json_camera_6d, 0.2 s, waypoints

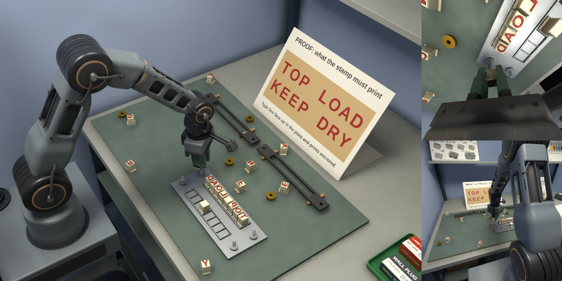R -27 54 1367, 5 74 67, -32 65 -69, 19. Base. Camera 1070, 0 -73 -69
{"arm": {"position": [-0.027, 0.054, 1.367], "rotation": [0.945, 0.186, -0.268, -0.323, 0.649, -0.689], "gripper": 0.019}, "base": [0.000, 0.000, 0.000]}

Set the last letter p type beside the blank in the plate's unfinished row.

{"arm": {"position": [-0.015, 0.098, 1.322], "rotation": [0.819, 0.346, -0.457, -0.571, 0.559, -0.601], "gripper": 0.000}, "base": [0.000, 0.000, 0.000]}
